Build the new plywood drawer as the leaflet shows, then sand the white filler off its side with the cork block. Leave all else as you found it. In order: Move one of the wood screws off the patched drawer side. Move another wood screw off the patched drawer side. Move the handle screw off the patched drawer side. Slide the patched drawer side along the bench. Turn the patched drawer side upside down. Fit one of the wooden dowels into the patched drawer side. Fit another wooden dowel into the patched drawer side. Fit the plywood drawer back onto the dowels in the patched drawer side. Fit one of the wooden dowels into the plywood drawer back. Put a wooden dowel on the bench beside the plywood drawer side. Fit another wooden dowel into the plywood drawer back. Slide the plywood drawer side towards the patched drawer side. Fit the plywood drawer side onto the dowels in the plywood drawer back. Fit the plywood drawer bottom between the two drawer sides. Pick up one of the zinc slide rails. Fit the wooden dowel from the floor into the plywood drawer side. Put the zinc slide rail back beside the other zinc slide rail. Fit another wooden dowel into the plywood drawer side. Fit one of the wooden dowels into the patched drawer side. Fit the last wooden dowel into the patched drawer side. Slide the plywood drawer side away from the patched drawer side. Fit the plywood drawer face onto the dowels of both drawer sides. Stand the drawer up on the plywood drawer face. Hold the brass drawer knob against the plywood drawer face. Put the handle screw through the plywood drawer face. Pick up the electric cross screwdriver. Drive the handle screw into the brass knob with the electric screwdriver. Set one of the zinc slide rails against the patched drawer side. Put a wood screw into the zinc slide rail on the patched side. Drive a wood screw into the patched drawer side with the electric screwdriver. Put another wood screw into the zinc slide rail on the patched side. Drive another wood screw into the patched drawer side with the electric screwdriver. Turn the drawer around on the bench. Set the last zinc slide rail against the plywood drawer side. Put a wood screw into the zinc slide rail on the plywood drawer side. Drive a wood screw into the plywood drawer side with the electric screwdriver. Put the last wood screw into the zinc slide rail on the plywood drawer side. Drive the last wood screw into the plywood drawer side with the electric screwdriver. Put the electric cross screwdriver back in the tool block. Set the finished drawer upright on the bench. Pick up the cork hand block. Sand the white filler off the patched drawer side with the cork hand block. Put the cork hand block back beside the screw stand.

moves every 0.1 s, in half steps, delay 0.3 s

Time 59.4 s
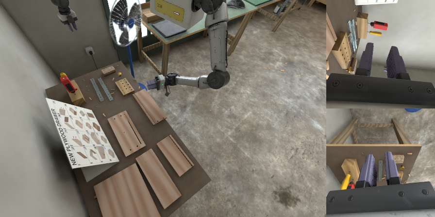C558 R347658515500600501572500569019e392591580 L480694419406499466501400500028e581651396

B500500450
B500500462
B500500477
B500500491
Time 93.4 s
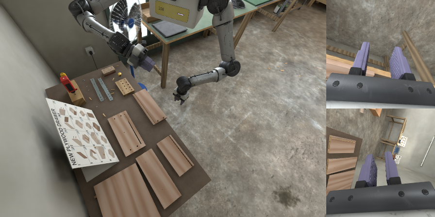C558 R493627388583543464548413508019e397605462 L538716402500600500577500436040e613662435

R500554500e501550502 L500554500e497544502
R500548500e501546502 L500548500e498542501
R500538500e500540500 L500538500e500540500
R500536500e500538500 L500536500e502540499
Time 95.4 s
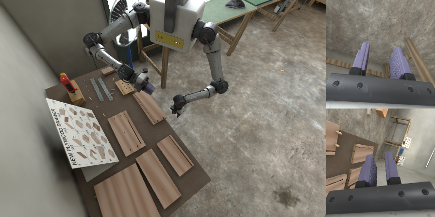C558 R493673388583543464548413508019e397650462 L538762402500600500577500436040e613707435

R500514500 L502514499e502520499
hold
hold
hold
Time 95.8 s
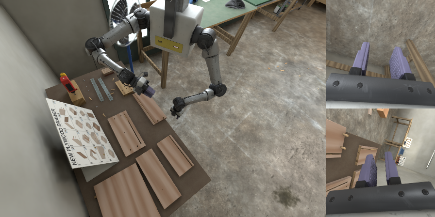C558 R493680388583543464548413508019e397658462 L538769402500600500577500436040e613716435

hold
hold
L504486485504486502540
L508468467506472505540
L513450443509456508540
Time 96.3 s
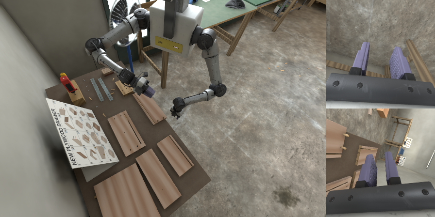C558 R493680388583543464548413508019e397659462 L538769402500600500577500436040e613716435

L518436430510444510540
L519428424513438511540
L518428423514438512540
L516430421512438513535
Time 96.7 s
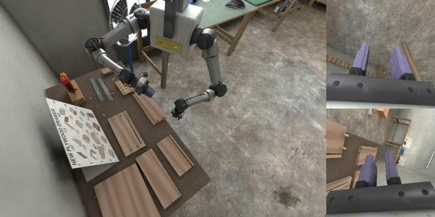C558 R493680388583543464548413508019e397659462 L540763396496600503588505452040e614715433

L519430421511438512500
L519428421513438511500e492482462
L518428423513438511500e498472454
L518428420513438511500e504466452
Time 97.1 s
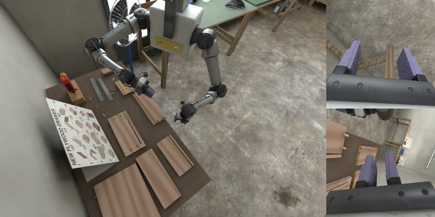C558 R493680388583543464548413508019e397659462 L544747379484598508599517497073e612714429

L519428421511438512500e503464453
L516430421511438512500e491472457
L511436420511438512500e485472456
L498446420511438512500e481470454
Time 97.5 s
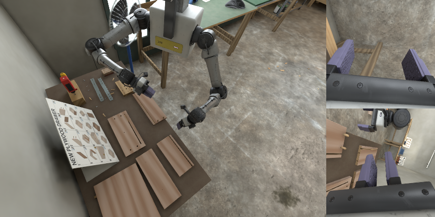C558 R493680388583543464548413508019e397659462 L548732362472596507587522543090e611709420

L488456419511438512500e468476456
L472470421513438511500
L458482422513438511500
L442496421511438512500
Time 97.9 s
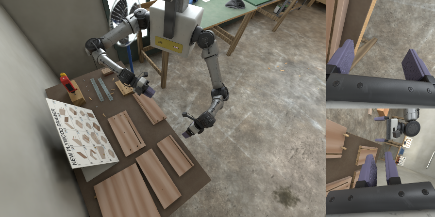C558 R493680388583543464548413508019e397659462 L550718345462592500556523580090e608702410

L434506420511438512500
L428512422510438510500
L425514421510438510500
L423516422510438510500
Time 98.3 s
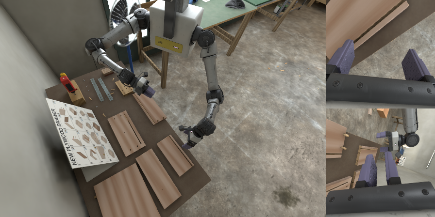C558 R493680388583543464548413508019e397659462 L542713328456589490512517598090e595700402

L424516424510440510500
L438512436509450508500
L457508455505464506500
L479506478501480502500
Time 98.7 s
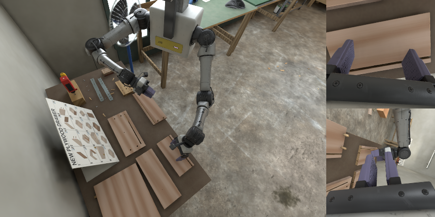C558 R493680388583543464548413508019e397659462 L526716311456587478466507594090e575695395

hold
hold
L500502500
hold
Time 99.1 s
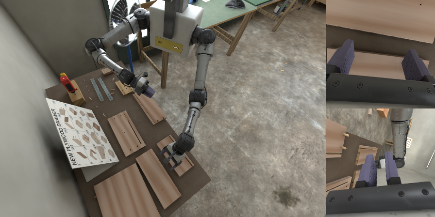C558 R493680388583543464548413508019e397659462 L516717300459586471441500581090e563687391

hold
L496510495
L494518492
L489524488
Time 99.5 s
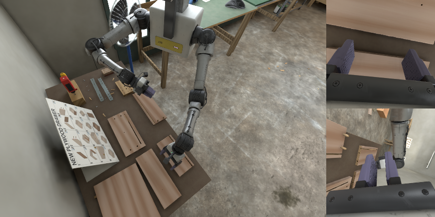C558 R493680388583543464548413508019e397659462 L516718300460586470441500581090e563687391

L486528488
L490526493
L498518501
L515508517
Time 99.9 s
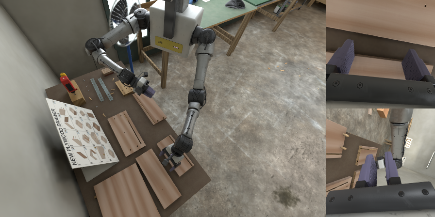C558 R493680388583543464548413508019e397659462 L515721299460587470441500581090e561685390

L529504533501502502500
L539504543
L543504548502502499500
L541506549502502499500
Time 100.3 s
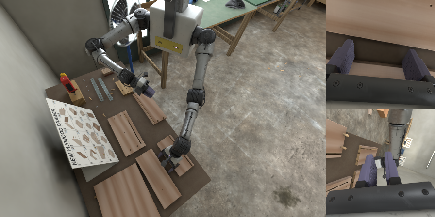C558 R493680388583543464548413508019e397659462 L515725299460586470441500581090e560686391

L539504546
L530504538
L522504526500502500500
L511502515
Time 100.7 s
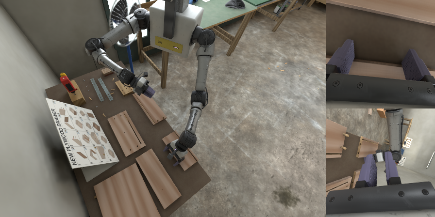C558 R493680388583543464548413508019e397659462 L523725308459586471442500582090e569698398

hold
hold
hold
hold
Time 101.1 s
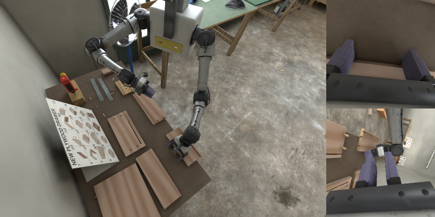C558 R493680388583543464548413508019e397659462 L528725314458586471443500582090e575703402

R508480497 L504492502
R515456494 L508478504
R526430488 L517460503
R533412484 L526448498
R536404481e523432463 L539440489
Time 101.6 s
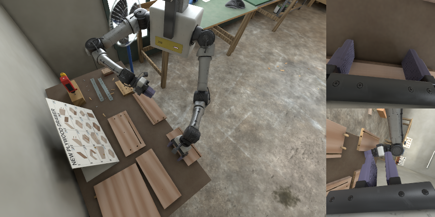C558 R493680388583543464548413508019e397658462 L528725314458586471443500582090e575703402

R535402484 L547438480
R535402484 L555436474
R535402484 L557436473
R535404484e533438474 L559436472e529454471
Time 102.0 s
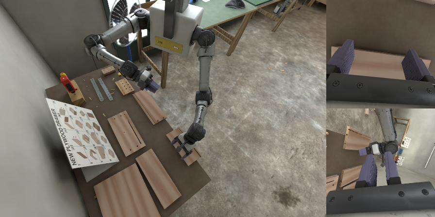C558 R500661384583543464548413508019e401647455 L533715314458586471443500582090e578701400

R535402484e537438473 L555440474
R534404482e538438477 L546450478
R534408485 L532464486
R526422488 L515482494
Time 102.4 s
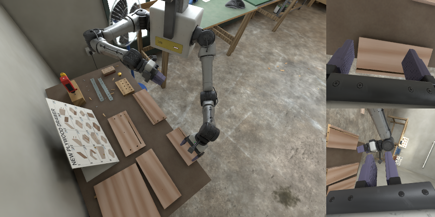C558 R508640381583543464548413508019e407634449 L545701309458586471443500582090e584693394

R518444491
R511472495 L500500500
hold
hold
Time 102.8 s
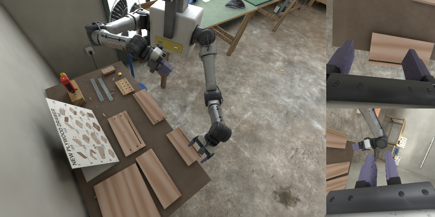C558 R515621378583543464549413508019e415622445 L553693305458586471443500582090e587688391

hold
B500500497
B500500487
B500500472
B500500457
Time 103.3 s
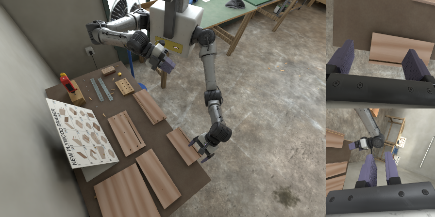C558 R516617377583543464548413508019e417620444 L553693305458586471443500582090e587688391

B500500445
R498500501 B500500436
B500500430
B500500427
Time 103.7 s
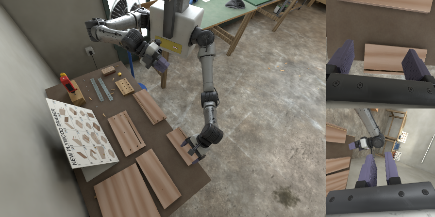C558 R507617378580543458549413505019e413620452 L538693304456586474450500586090e578688387

B500500427
B500500431
B500500437
B500500447
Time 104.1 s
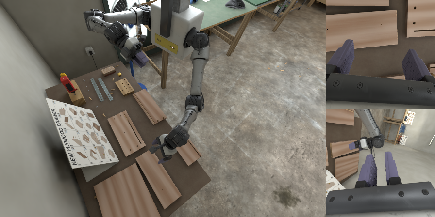C558 R481617384570543443549413495019e404620476 L497693305452586484468500595090e553688378

B500500459
B500500472
B500500486
L502500499
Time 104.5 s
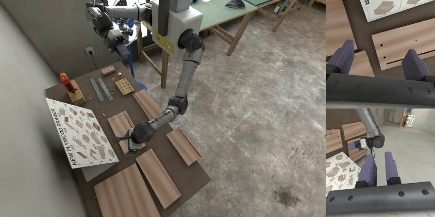C558 R459617395558543431547413485019e401620499 L460693314450586493487500599090e529688375

hold
hold
hold
hold
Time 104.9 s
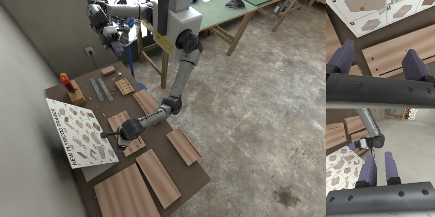C558 R454617399554543428546413483019e401620506 L450693318450586496492500600090e522688375

L512508486500500500460
L526516468500500500460
L545524450500500500460
L555530437
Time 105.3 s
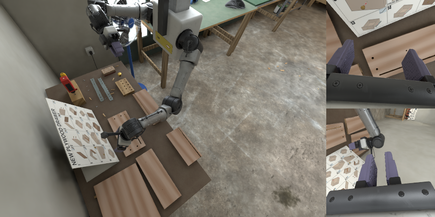C558 R454617399554543428546413483019e401620506 L450693318450586496492500600090e522688375

L559534432498496504460
L558534430495490511460
L557534429493478520460
L556532427488468531460
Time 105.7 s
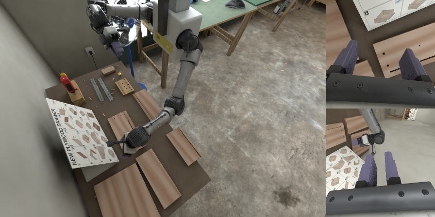C558 R454617399554543428546413483019e401620506 L457697310450586496492500600079e526686373

L556532427487464537460
L557530426486464538460
L556528424486462538465
L554528425486462538500
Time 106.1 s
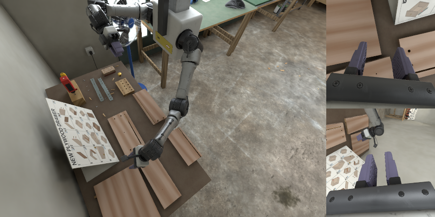C558 R454617399554543428546413483019e401620506 L470705293439578484478503597044e533687372

L545524440488470531500
L534518458491478522500
L518508477495488511500
hold
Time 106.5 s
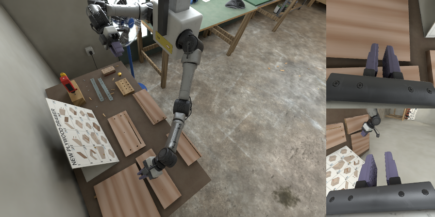C558 R454617399554543428546413483019e401620506 L482711277428556459452502588008e538692374

hold
L498500501500498500500
hold
hold
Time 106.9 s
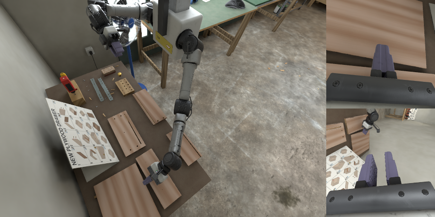C558 R454617399554543428546413483019e401620506 L487713271427547450444500583000e538692374

L502520499
L502540496
L502544499
L504534502
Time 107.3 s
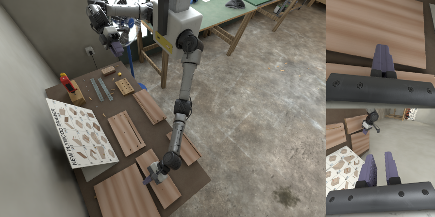C558 R454617399554543428546413483019e401620506 L487713271428547450443500582000e538692374

L513518508
L523506515
L534502522
L536502526e541536525
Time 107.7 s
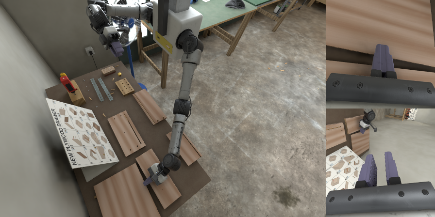C558 R454617399554543428546413483019e401620506 L488721271427547450443500582000e538692374

L537504527
L536504526
L523506518
L509506508
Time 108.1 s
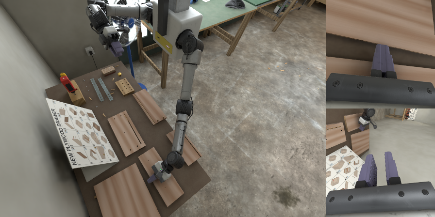C558 R454617398554543428546413483019e401620506 L493721275428547449443500582000e544699378

hold
hold
L492508496
L482512489
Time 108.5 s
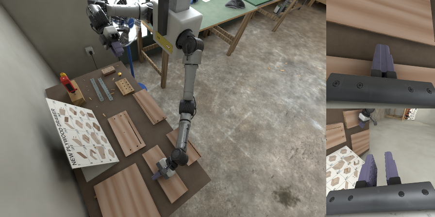C558 R454617398554543428546413483019e401620506 L498721278427546449443500582000e548702382

L478514484
L478512484
L494510499
L513510515
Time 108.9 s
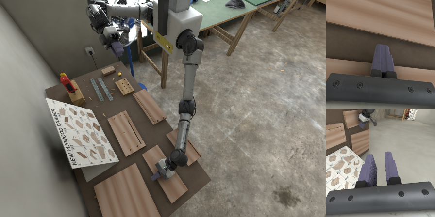C558 R454618399554543428546413483019e401620506 L497722277427547450443500582000e547701380

L529510526
L533510528
L532510526
L532510526
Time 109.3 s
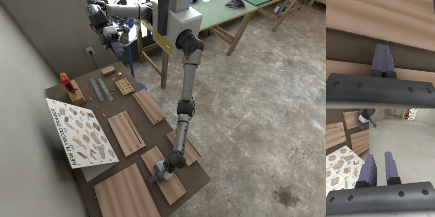C558 R454617398554543428546413483019e401620506 L495723275428547450443500582000e545700379

L533510528
L532510526
L521510519
hold
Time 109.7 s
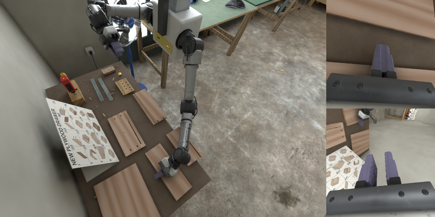C558 R454617398554543428546413483019e401620506 L502723280428548450443500582000e551705384

hold
hold
L488510507
L476510508
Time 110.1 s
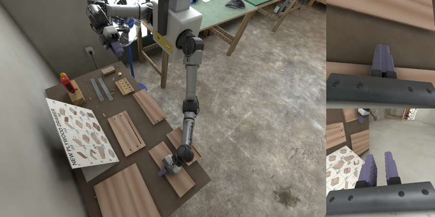C558 R454617398554543428546413483019e401620506 L506722283428547450443500582000e555707387

L470510510
L475508513
L494508519
L514508522
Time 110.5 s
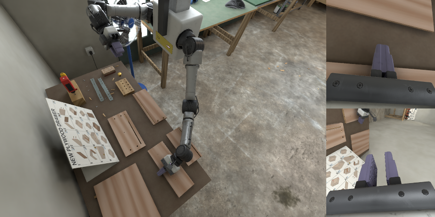C558 R454617398554543428546413483019e401620506 L504723283428548450443500582000e554708387

L516508515
L509508508
hold
hold
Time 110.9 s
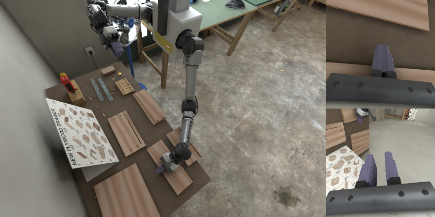C558 R454617398554543428546413483019e401620506 L504723286428548450443500582000e554709389

L493508500
L486508495
L482508493
hold
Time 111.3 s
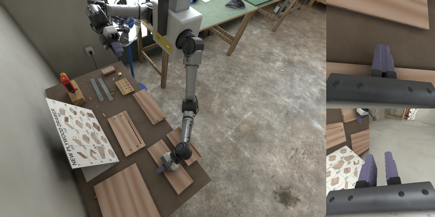C558 R454617398554543428546413483019e401620506 L504723286428548450443500582000e555710389

L502508509
L515508517
L515508517
hold
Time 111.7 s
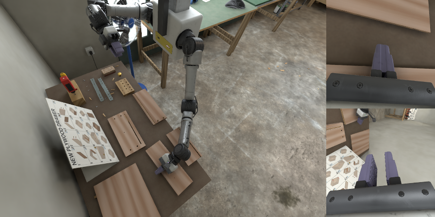C558 R454617398554543428546413483019e401620506 L502723285428548450443500582000e553709388

hold
hold
L487508502
L477508502
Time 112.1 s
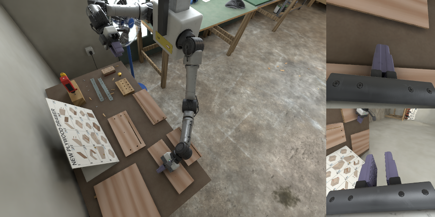C558 R454617398554543428546413483019e401620506 L504723287428548450443500582000e555710390

L474508505
L483508507
L498508514
L511508519
